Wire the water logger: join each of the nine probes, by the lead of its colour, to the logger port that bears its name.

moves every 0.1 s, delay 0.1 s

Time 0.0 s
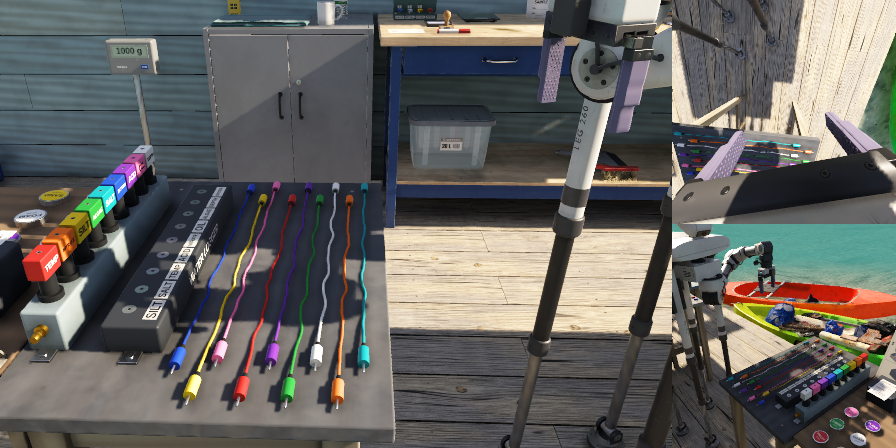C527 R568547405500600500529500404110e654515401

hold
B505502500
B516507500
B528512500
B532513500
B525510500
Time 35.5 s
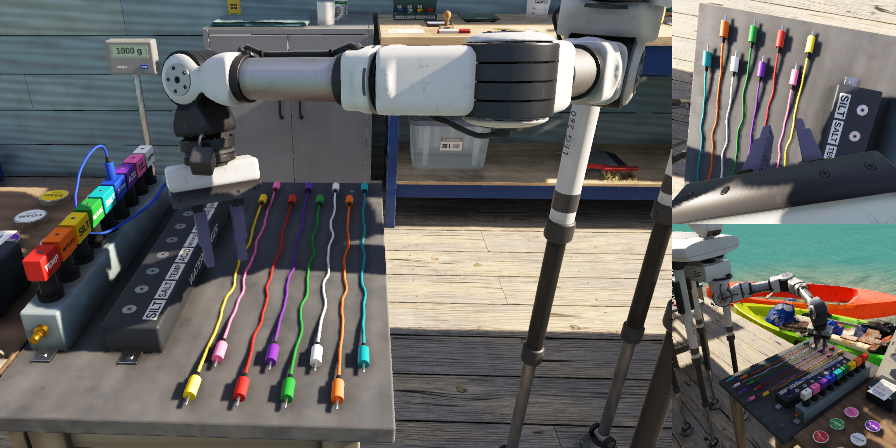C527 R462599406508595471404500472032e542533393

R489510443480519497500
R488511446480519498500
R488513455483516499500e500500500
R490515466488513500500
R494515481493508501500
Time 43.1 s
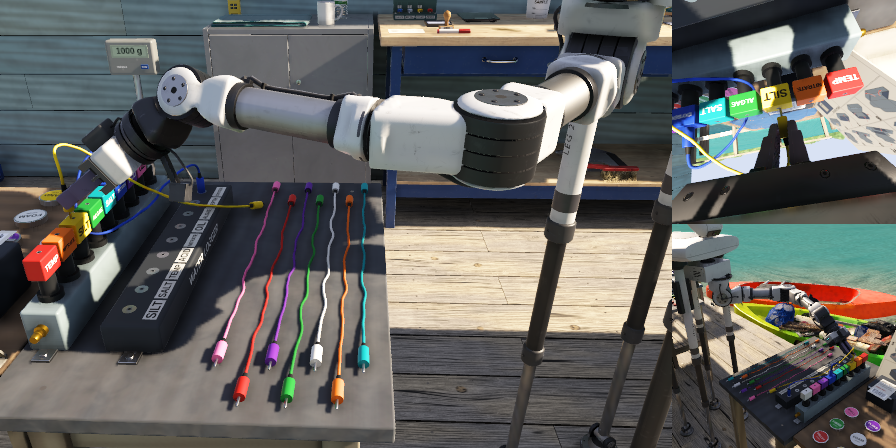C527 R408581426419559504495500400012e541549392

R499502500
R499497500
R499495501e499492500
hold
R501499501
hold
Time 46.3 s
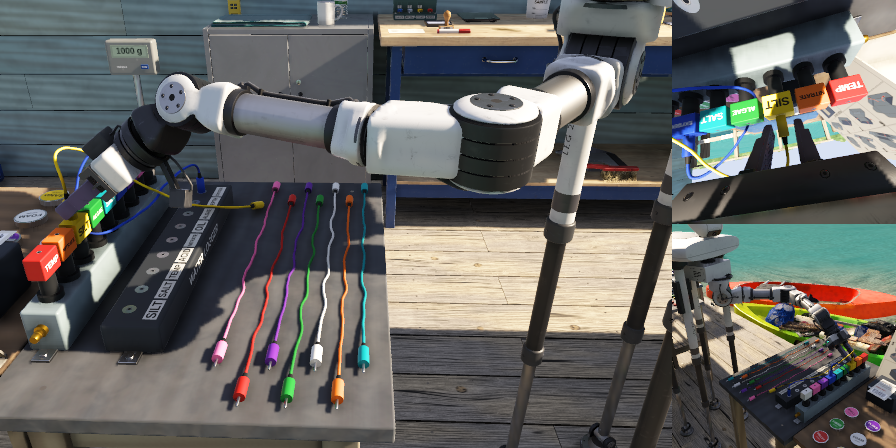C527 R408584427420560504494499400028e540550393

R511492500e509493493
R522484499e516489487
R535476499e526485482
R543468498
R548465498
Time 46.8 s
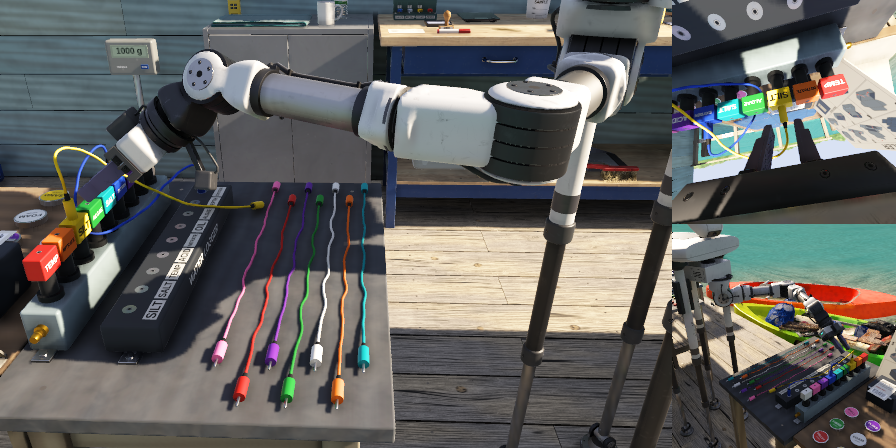C527 R422574426420560504494499400028e551544385

R549465498500499498500e537477483
R548467497500495494500e531469489
R546470497500491489500e522464496
R544474498501486484500e510460504
R541479500502483480504e501459510
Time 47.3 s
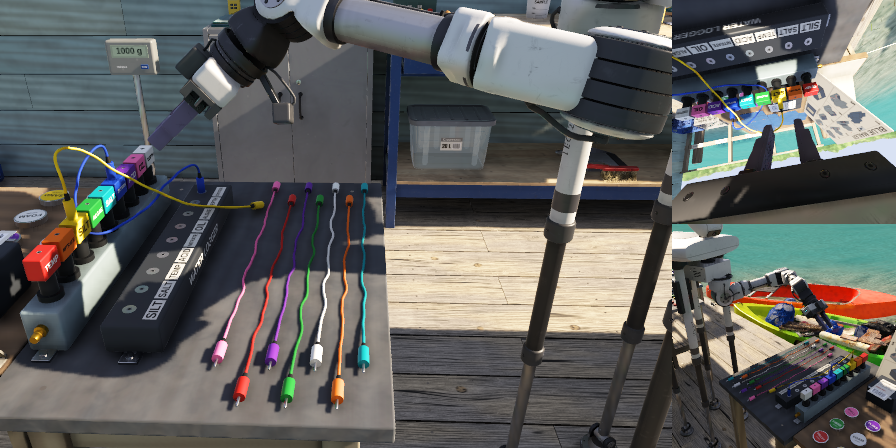C527 R447557424429570495507500400028e565528381

R536487505503482479500e492464514
R530497512505482479500e485472516
R523509519506481480500e474486517
R517519526507481480500e464505516
R510528532508482481500e459514517
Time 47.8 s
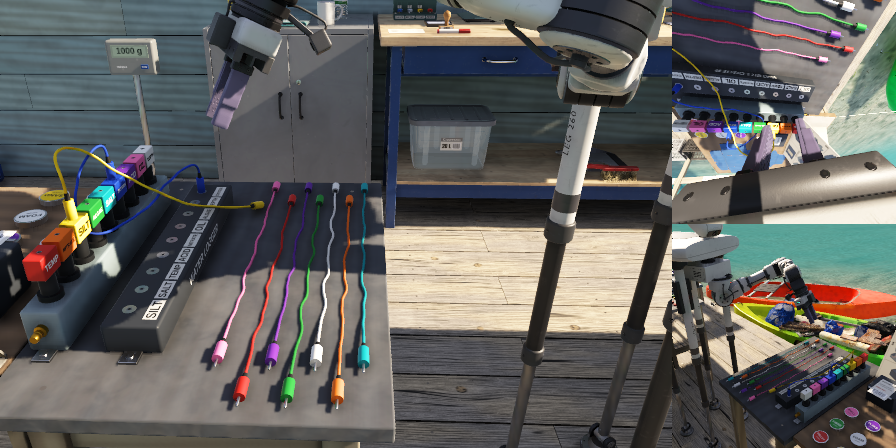C527 R462558432464592485540501408032e555518388

R506534536510482482500e461515519
R505535538511482482500e466510520
R505535539512482483500e470512519
R505534539513482485500e474519515
R504534539514482486500e477528512
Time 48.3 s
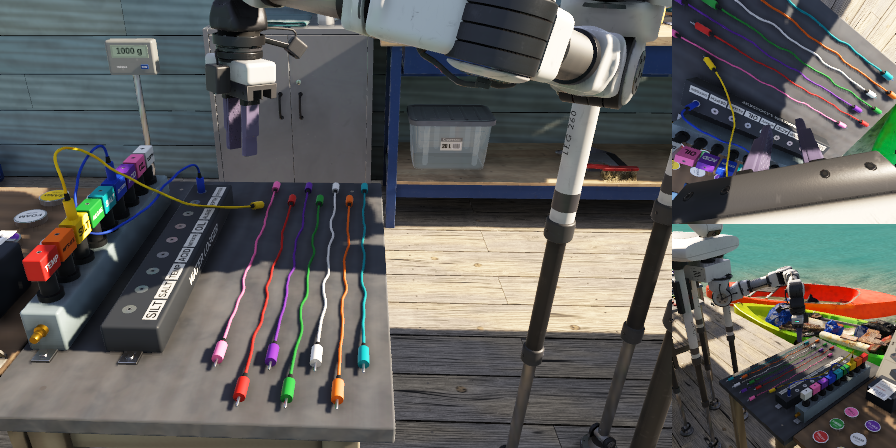C527 R465577452500600500568500427032e538526398

R503533540515483487500e481530510
R502533542516483488500e485532508
R499531543517482489500e486537508
R497529543518482490500e490545506
R496528544519483492500e493545506
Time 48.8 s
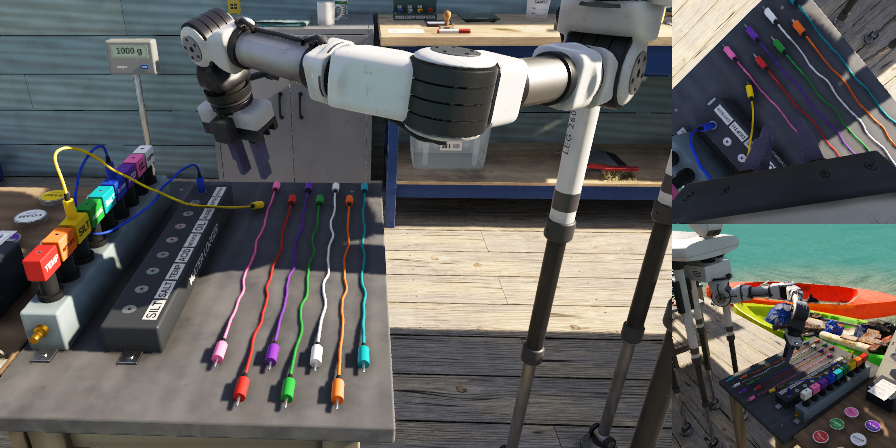C527 R466594475517593533589500454032e529545403

R494526542518483493500e497539505
R494524535515486495500
R495523526512490497500
R497519514507494499500
R499513505
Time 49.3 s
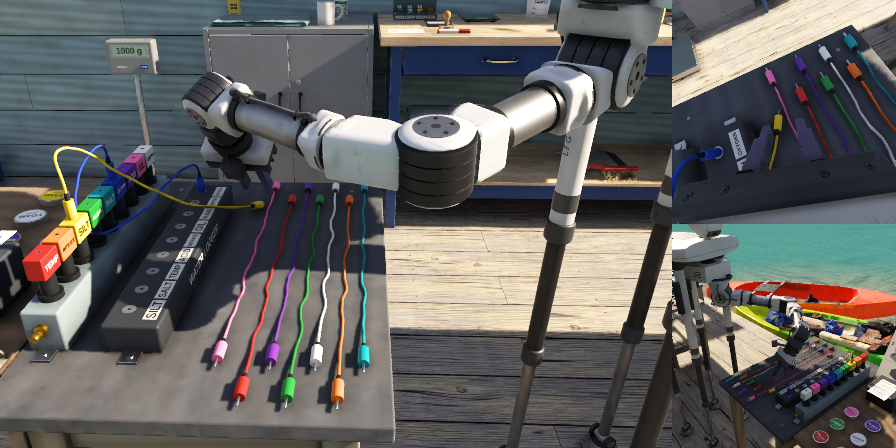C527 R464607492515580558597500475032e528562406

R500507500
hold
hold
hold
hold
R498504504500505500500
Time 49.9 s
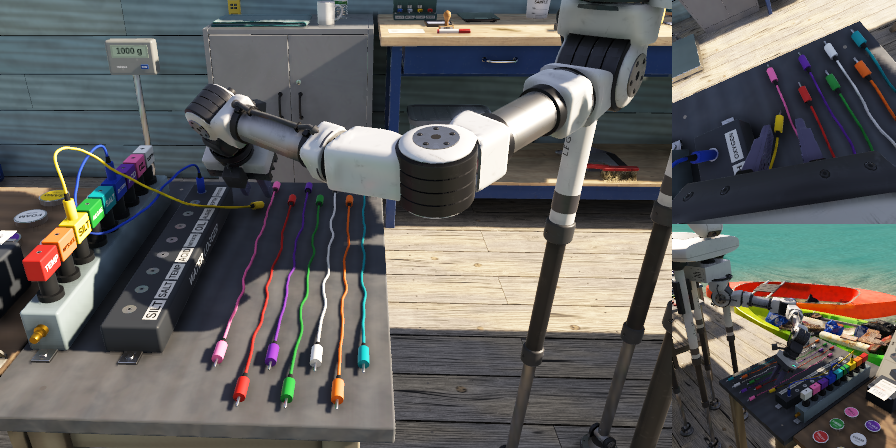C527 R464609492515580558597500475032e529563405

R495508507501510500500
R494512509501511499500
R495513507500510500500
R497512505500507500500
R499509502
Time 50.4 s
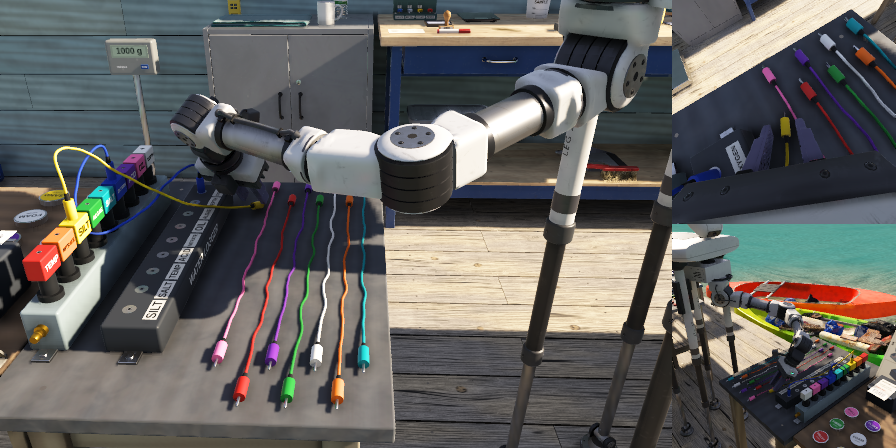C527 R461615495525580555591500459032e523566414

R499505500
hold
R500500500
R500500500500500500480
R500500500
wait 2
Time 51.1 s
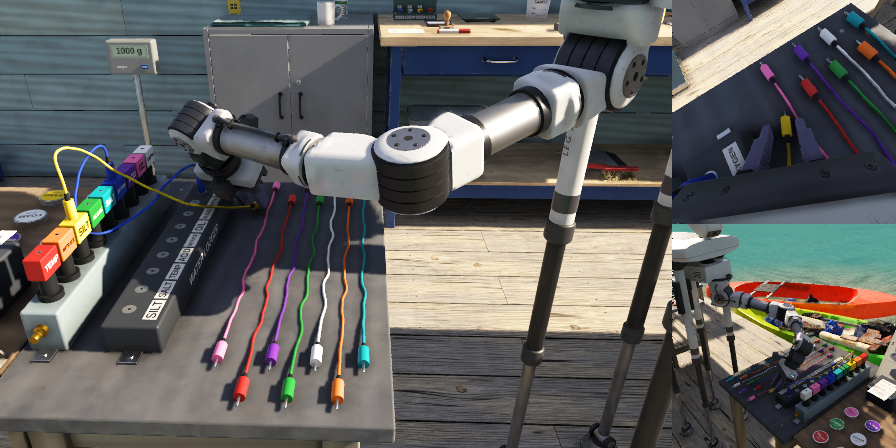C527 R461616495525580555591500458032e523567415

hold
hold
R500501500
R500503500
R500506500e500498500
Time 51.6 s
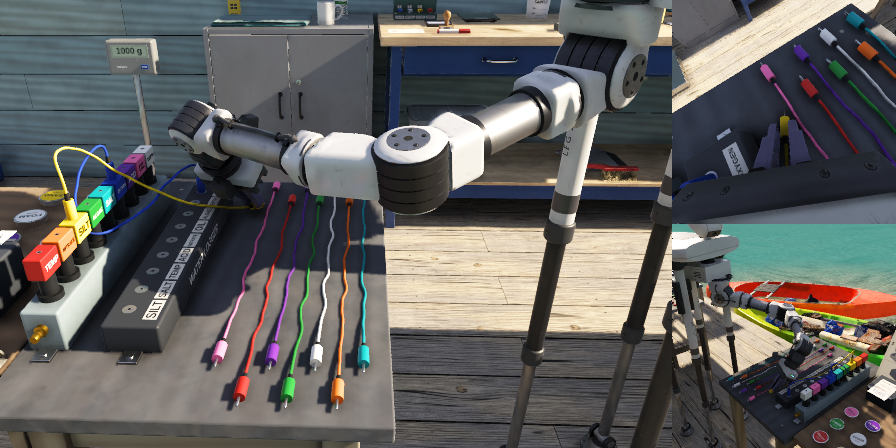C527 R461616495525580555591500459013e523567415

R500507500e500498500
R500507500e500502501
R500508500
R500511500499500500500
hold
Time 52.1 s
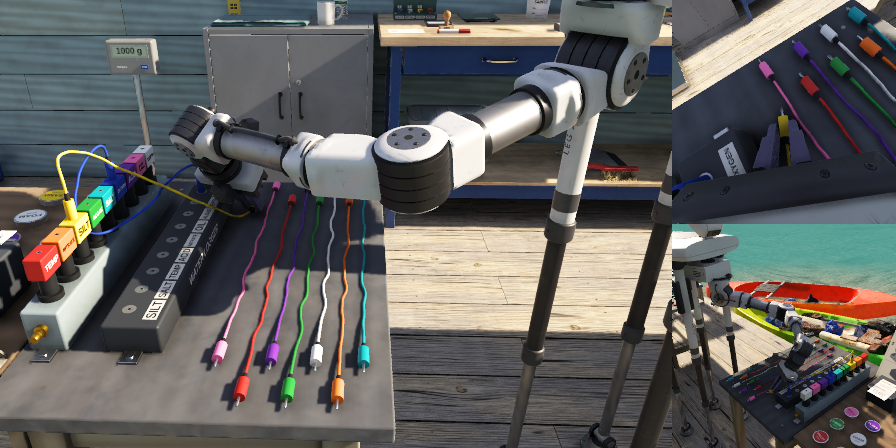C527 R461619495525580555591500458014e523567415

R500507500499500500493
R500507500499500500493
R500507500499500500493
hold
hold
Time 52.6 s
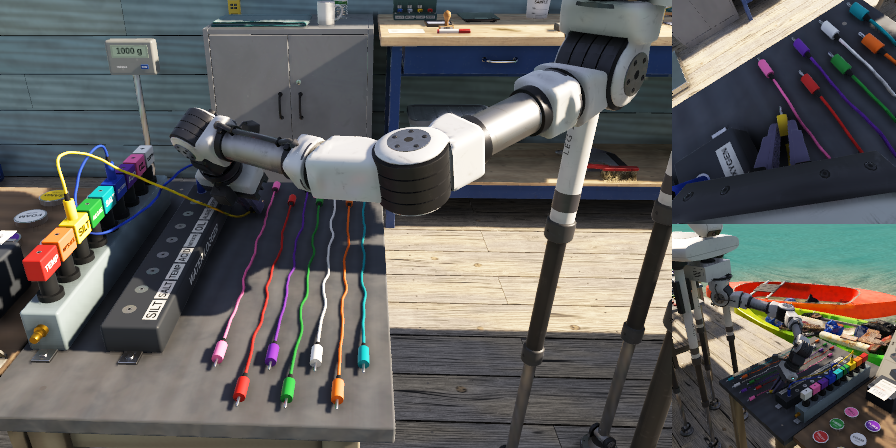C527 R461619495524580555591501458013e523567415

R500507500499500499500
hold
hold
R501494499498500500500
R501481494497502501500
R501470478492507504500
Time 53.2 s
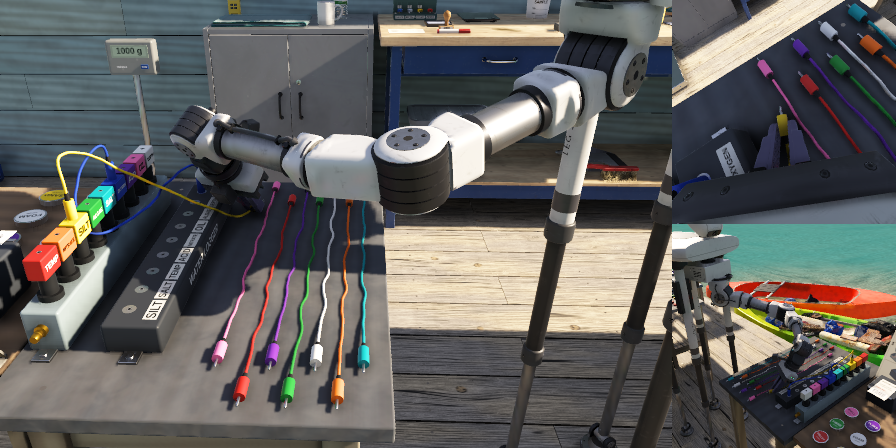C527 R461616494525581553590500457013e523565414

R502470460487512507500e502464488
R502476449483515509500e505463486
R502482445482516511500e510466483
R501484445483517513500e515469480
R500484445483517514500e517470480
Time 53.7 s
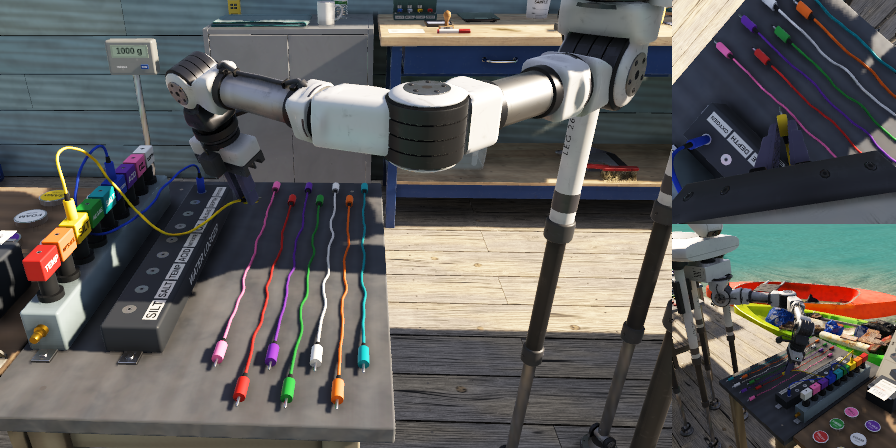C527 R462603468517596522576501435013e527547405

R499484445484517514500e522473478
R499484446486517515500e526476476
R499484446487516516500
R498483447488516517500
R497483449489517518500e540486473
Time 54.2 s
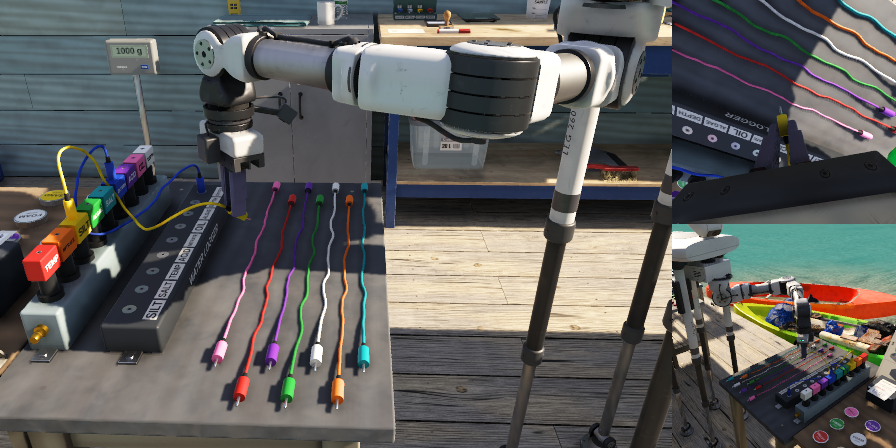C527 R461594439489599494551500414013e542536392

R495483450490517519500
R491485453491516520500
R487487457493516520500
R480490462494516520500e535511483
R473492467496516521500e528518487
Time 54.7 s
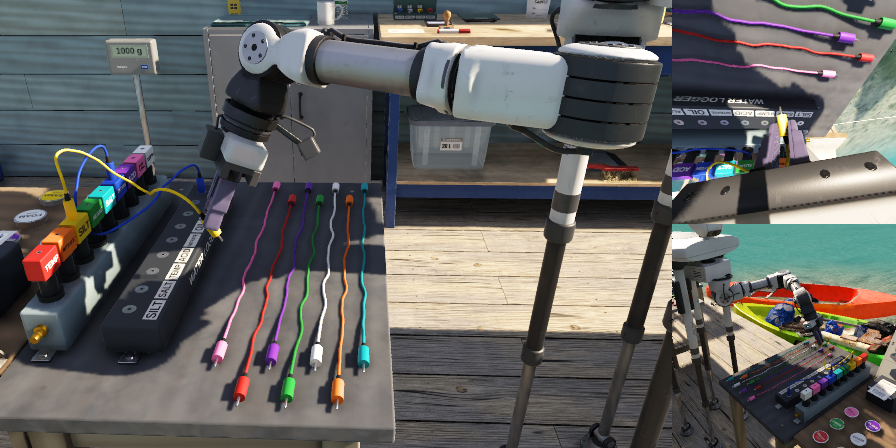C527 R454586414451586489523500403013e564536380

R465496473497516522500e521527490
R459501478498516522500e510534494
R460512483499513519500e502537499
R465521488500510515500e497535502
R476524494501506510500e495526503
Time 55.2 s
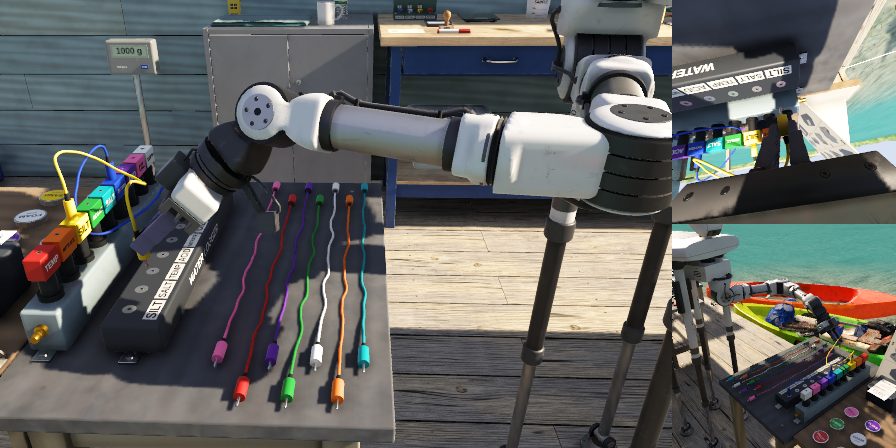C527 R435589403422563502497499400013e568552377

R486522499e493518504
R494516501e495511503
R498511501500500500500
hold
R500501500
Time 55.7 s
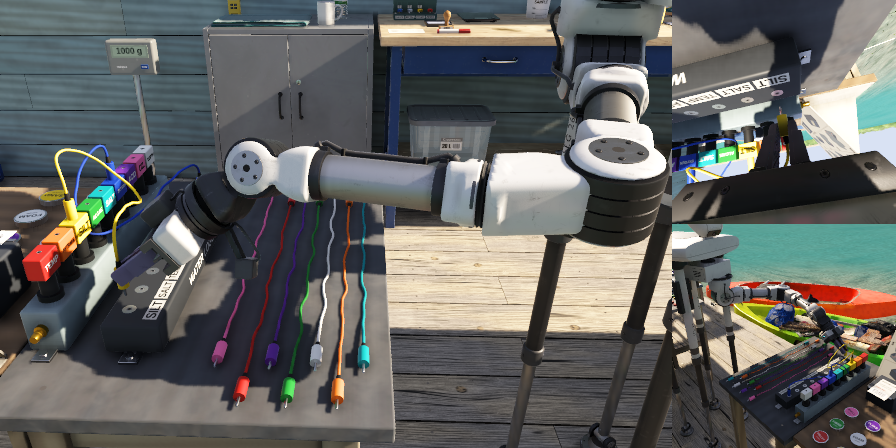C527 R432596403420560504495500400013e567558379

hold
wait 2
R500505500
R500510500
R500511500
R499508500
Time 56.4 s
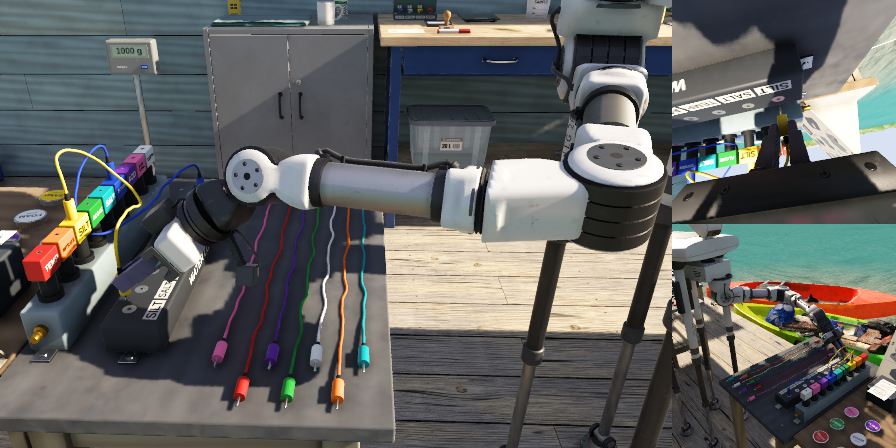C527 R432599403420560504495500400013e567560379

R500506500
R500507500
R500508500
R500508500
hold
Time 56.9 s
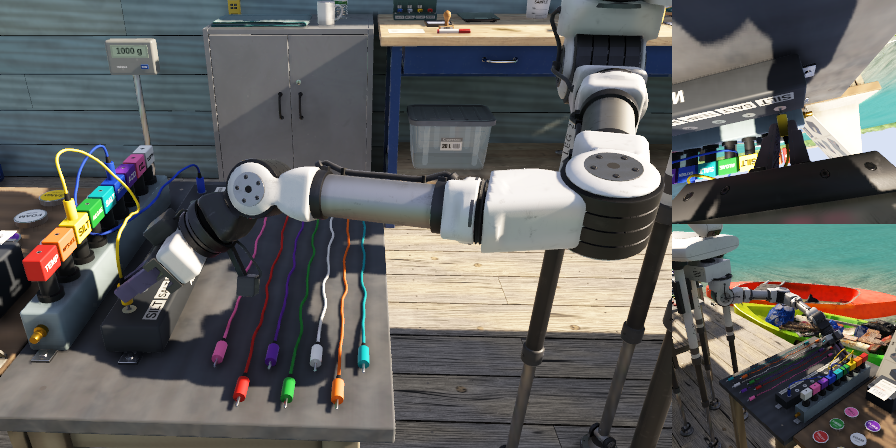C527 R432603403420560504495500400013e567563379

R500504500
hold
hold
R499507500501500498500
R499512500
R499514500500500497500
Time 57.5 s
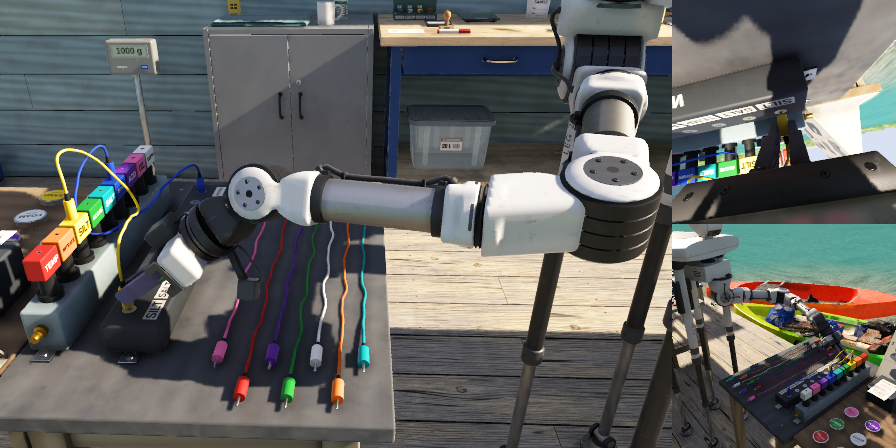C527 R432603403420560504495500400013e567563379

R499517500e496498501
R499515500e496498501
R499515500500500496500e495501502
hold
hold
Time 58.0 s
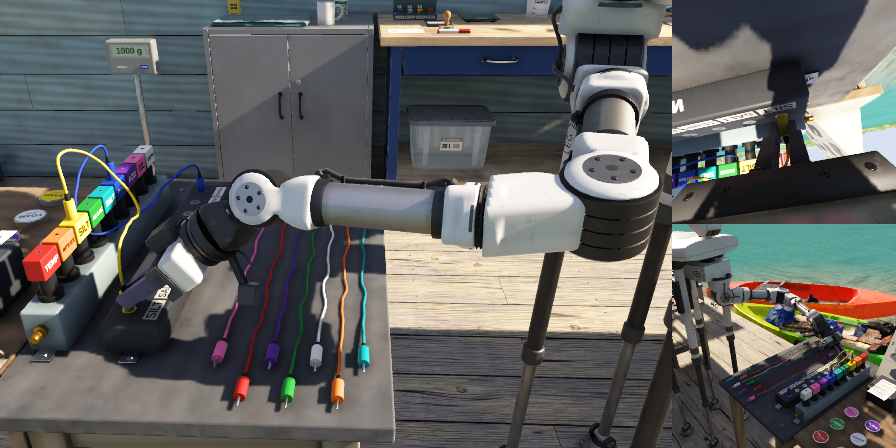C527 R432605403420560505494500400013e566563379

R499510500500500497500
R499505500500500498500
R499502500500500499500
R499500500
R499499500500500500500
hold
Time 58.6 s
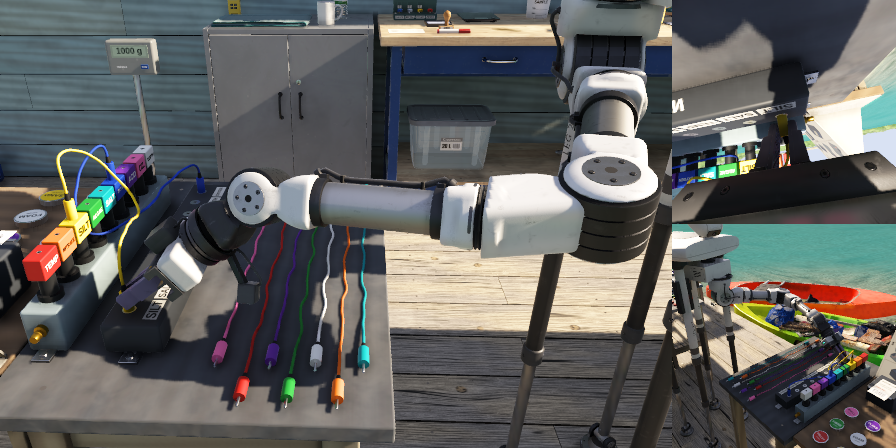C527 R432605403420560505494501400013e567563379

hold
R499499500500500500515
hold
hold
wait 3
R506496500
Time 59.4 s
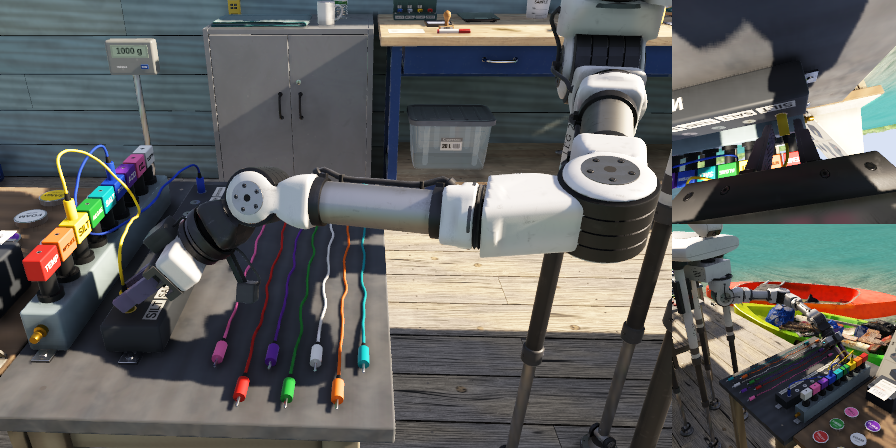C527 R431604403420560505494501400028e566563379

R517488499
R530479498e526487490
R541471498500499499500e536481488
R544471501500495494500e532476490
R541475505500487487500e513469495
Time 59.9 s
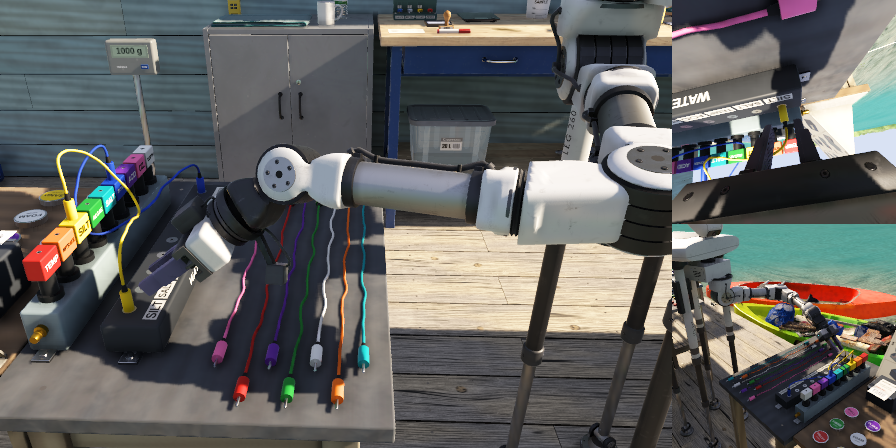C527 R446594402421561503496500400028e580555374

R534484514501482482504e492465499
R526492525502480480500e474467505
R519500537503480480500e459471511
R512504546505480481500e449477517
R509507552506480481500e446484521
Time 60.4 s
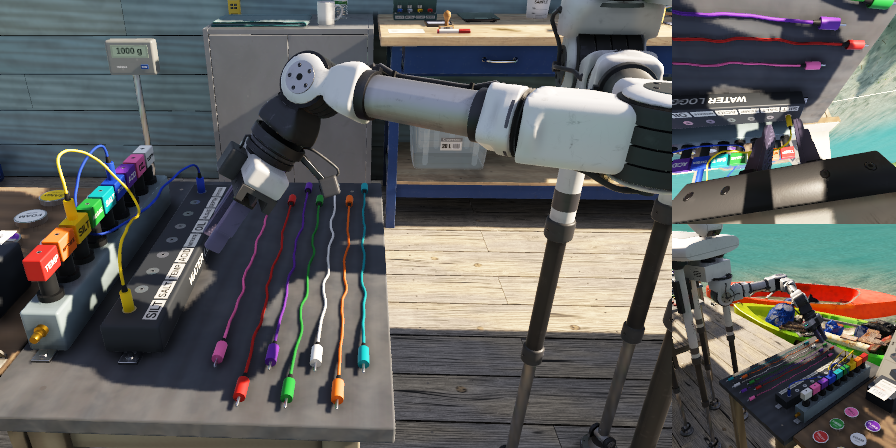C527 R460589415447584485529501404031e566540378

R508508554508480482500e446491525
R508508555509480483500e450497527
R507507556510480483500e454503528
R507507556512481484500e459509528
R507508556513481486500e466512526
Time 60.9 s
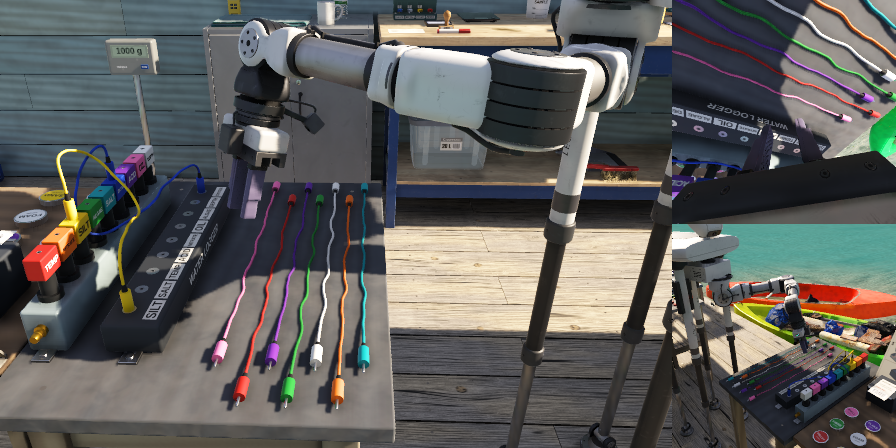C527 R465593444484598488562500422032e540539393

R506508557514481487500e470516525
R505507558515480488500e475517523
R505507558516480489500
R505508557517481490500
R504508558518481492500
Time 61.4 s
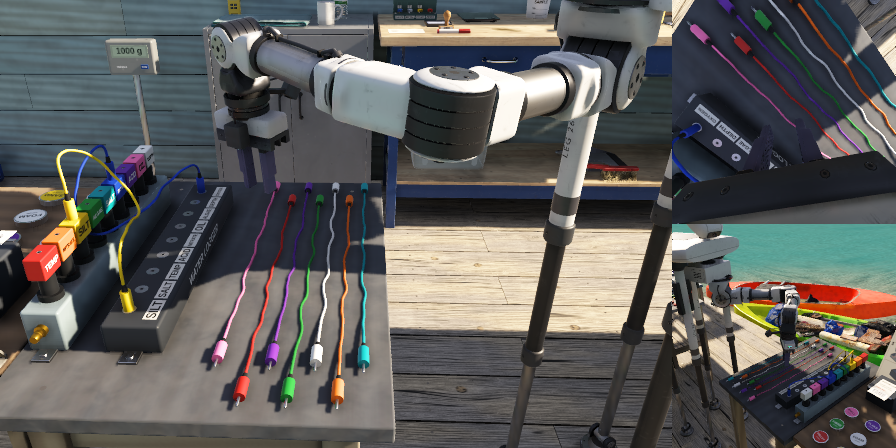C527 R469597475508599514586500449032e527549405

R504510558518481493500e493529512
R503510558519481494500e496528510
R502510557519481495500e499531509
R501512550517483497500e501533508
R500513540514486499500e504527504
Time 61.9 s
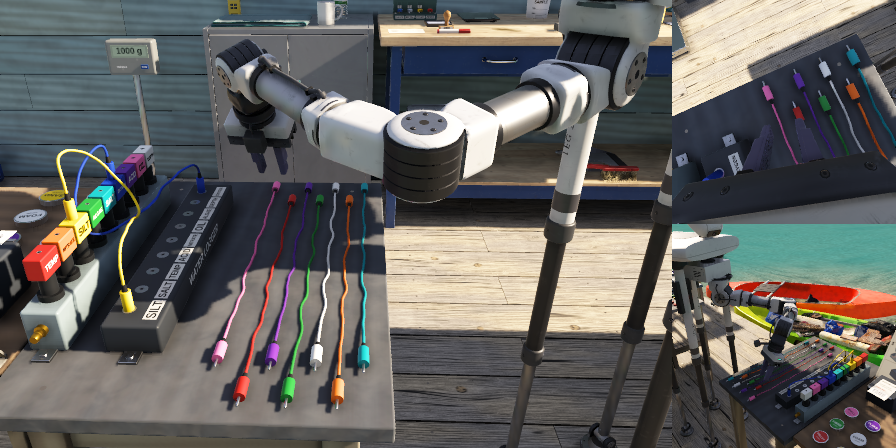C527 R471602506509586549598499482032e525565411

R500515527510490500500
R500514513505495500500
R499510503
hold
R500501499
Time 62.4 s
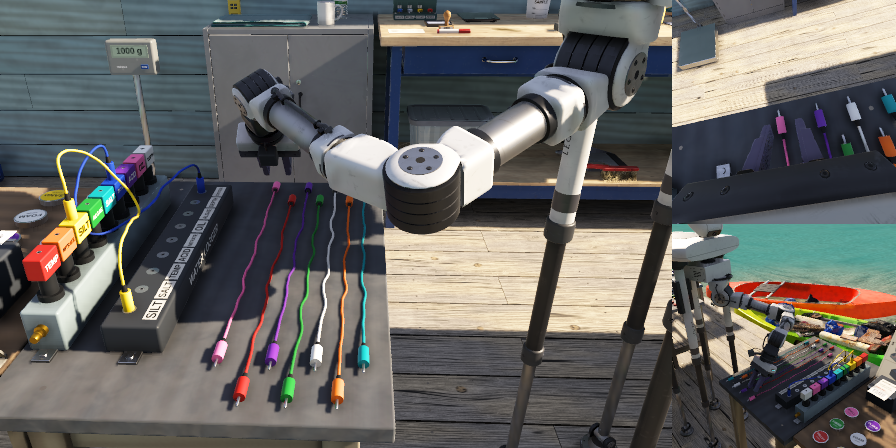C527 R470609516504580560600500494032e526572412

hold
hold
R500500500
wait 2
R497508505500499500496
R494517509
R494520509500499500500
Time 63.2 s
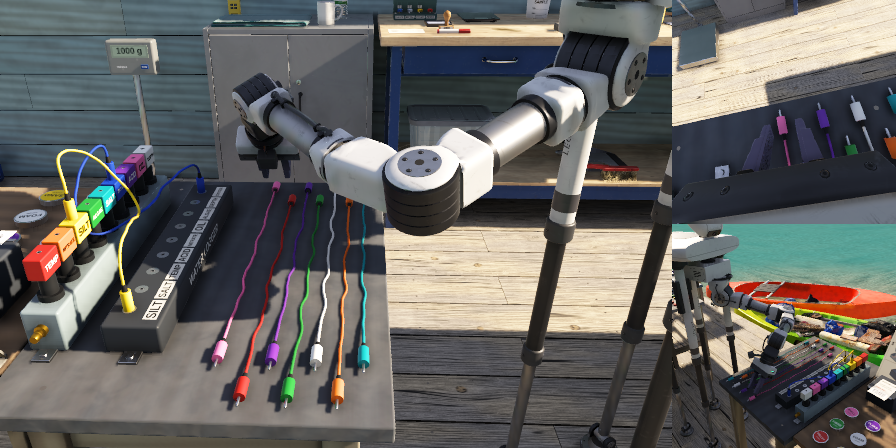C527 R469612518503580560600500495032e526574414

R496518505
R499515501
R500511500
R500506500
hold
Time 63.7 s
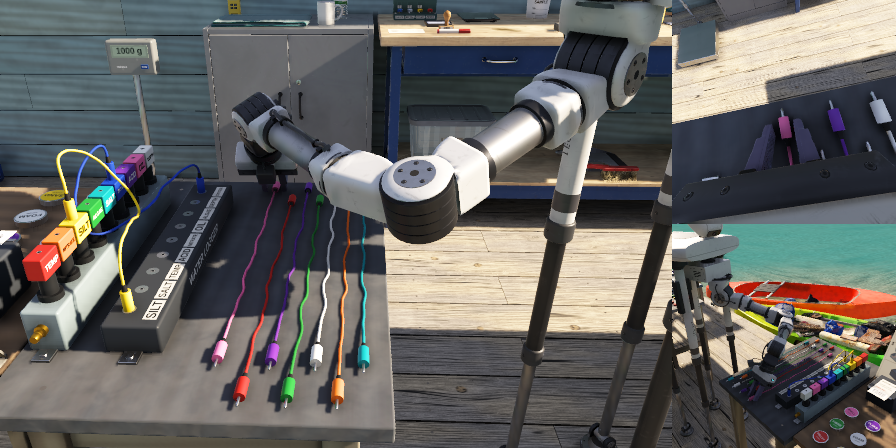C527 R469618519502580560600500496027e526577415

R500505500500500500500
R500505500500500500473
hold
hold
hold
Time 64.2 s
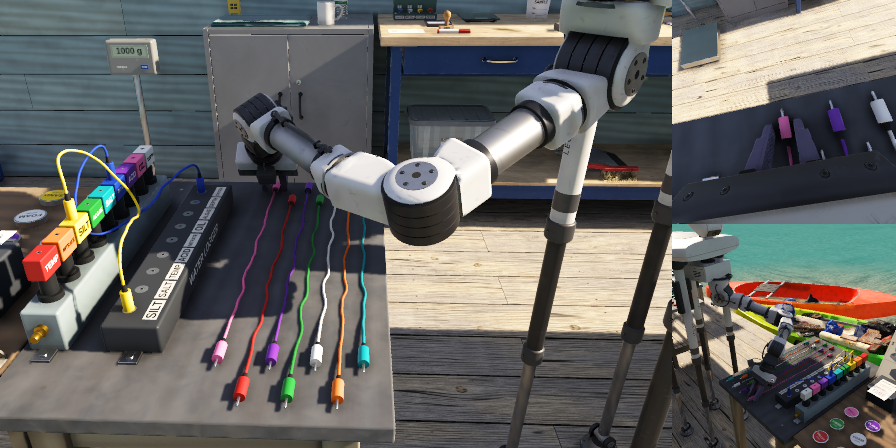C527 R468618519502579561600501496015e526578415

hold
hold
hold
hold
R502492501e497491499
R502480500498502499500
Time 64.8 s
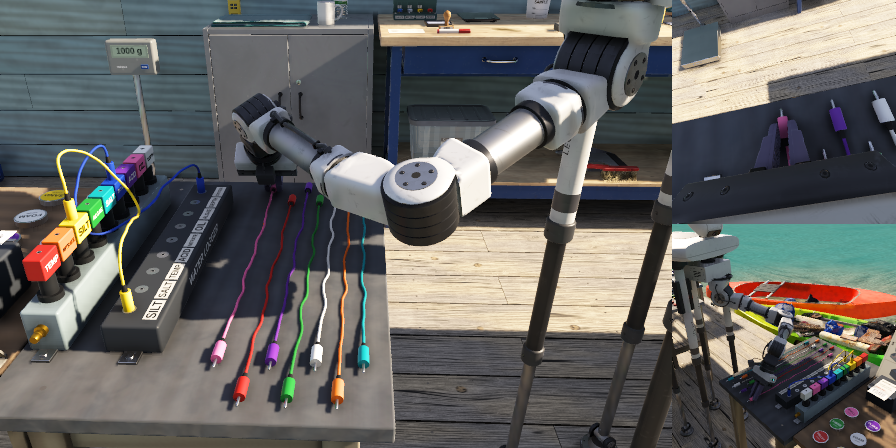C527 R468617519502580561600501496012e526577415

R501473496492508500500
R502474492486515502500
R501474490483519503500
R501474489483520503500
R500474489483519505500e485461518
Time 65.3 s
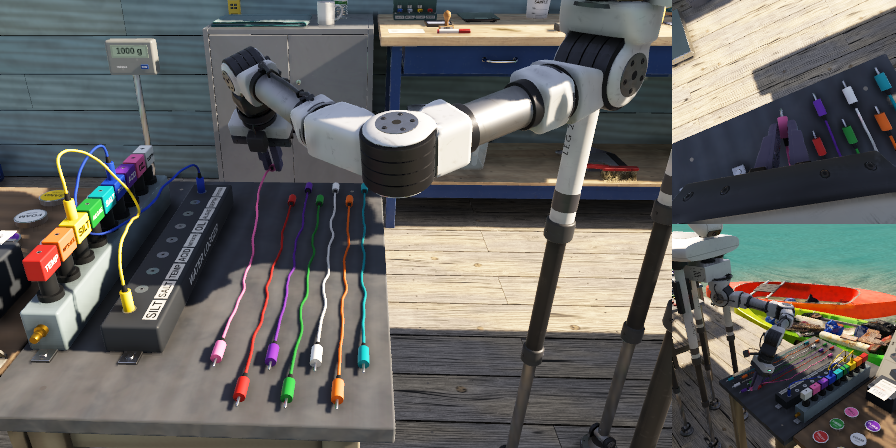C527 R469603515512592538595500470012e517559422

R499475488484519507500e489462515
R498475488484520508500
R498475487485519508500
R497475487485519509500
R496475487486519511500e499469508
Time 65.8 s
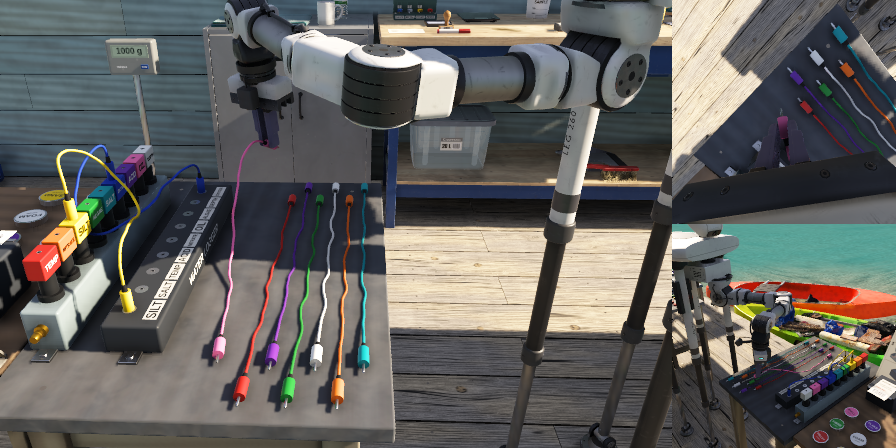C527 R468590508505600507578500438012e513541428

R495475487487520512500e503469502
R494475487488520512500
R492475486489519513500
R490475487490519514500
R487476487491519515500
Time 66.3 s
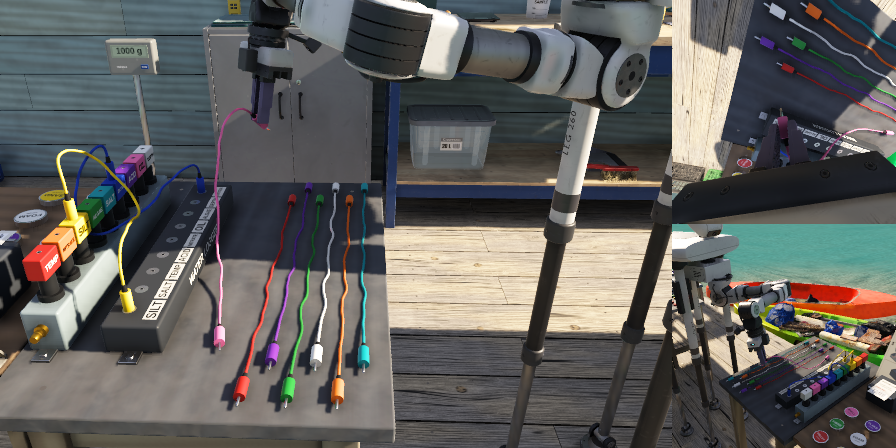C527 R464576501478597488550500413012e516527427

R483476486492518516500e512481486
R475478485493518517500e513484484
R467479485495518518500e513490482
R457482484496517518500e511498483
R448485484497515518500e508502486
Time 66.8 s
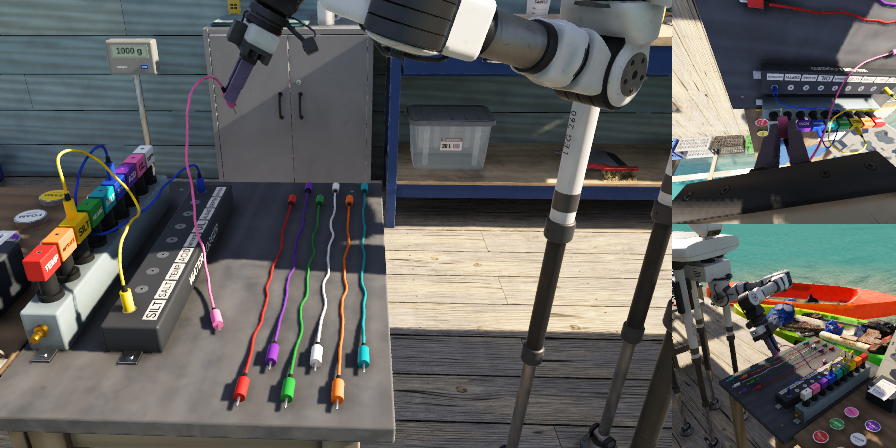C527 R448564493445583490518500402012e522520419

R443488484498513517500e504508489
R441491485499512516500e500512493
R443499486500510515500e498519494
R447509487500509513500e496524496
R462523491500506509500e495525498
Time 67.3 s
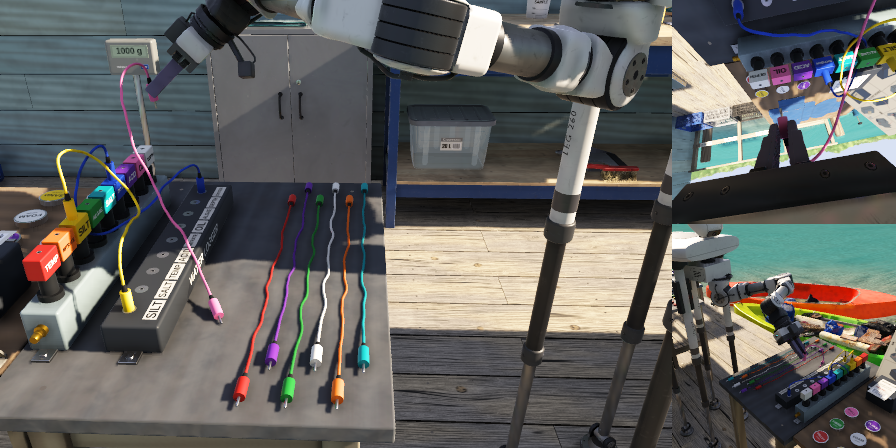C527 R418562485423564502497499400012e522528416

R477533496501503505500e495523500
R489531500
R495524500
R498515501
R500509501
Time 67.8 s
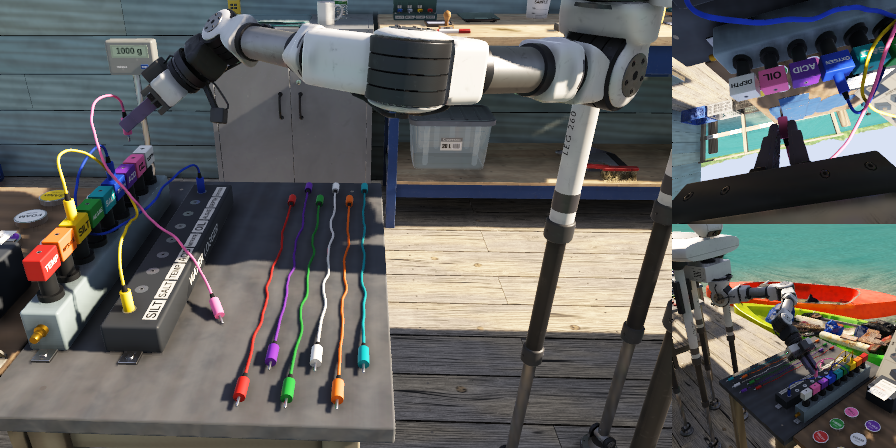C527 R412575484420560504495500400012e520537416

R500504500
hold
R500500500
hold
hold
R500506501
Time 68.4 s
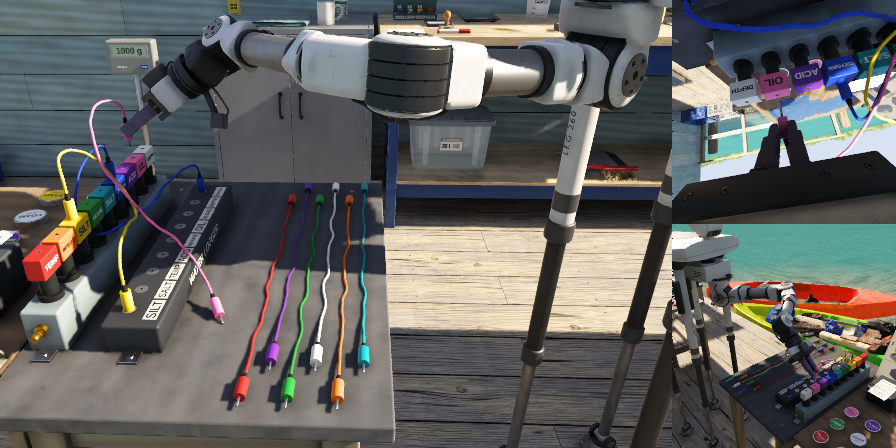C527 R412576485420560504495500400012e520538416

R501510501
R500511501
R500508500
R500507500
R500507500
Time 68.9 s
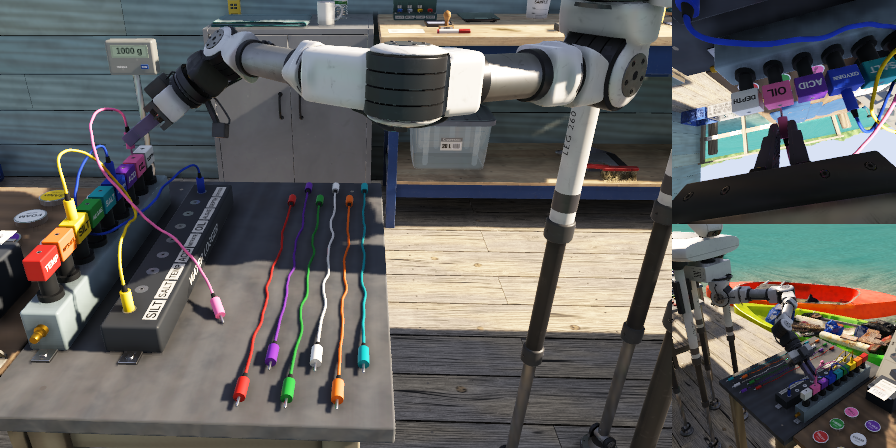C527 R412581485420560504495500400012e520541416

R500508500e500501500
R500507500
R500506500
hold
hold
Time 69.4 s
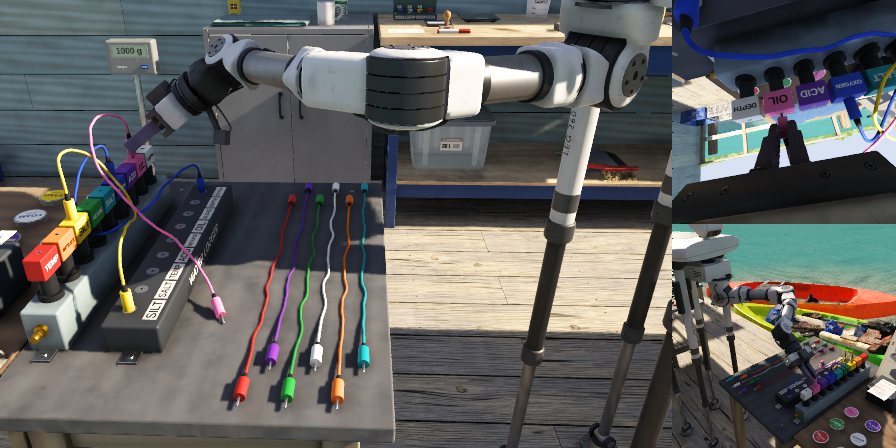C527 R412583485420560504495500400012e520541416

hold
R499507500500500499500
R499511500500500498500
R499514500500500497500
R499516500
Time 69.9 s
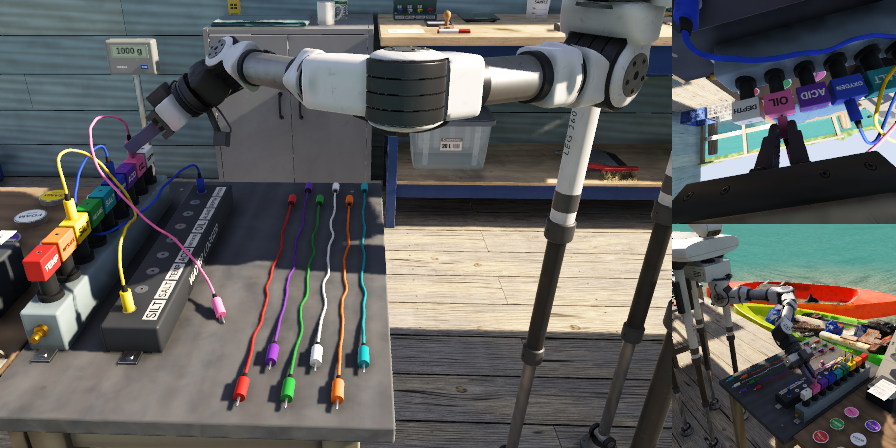C527 R412585485420560504495500400012e520542416

R499515500500500497500
R499515500
hold
hold
R499510500500500497500
R499505500500500498500
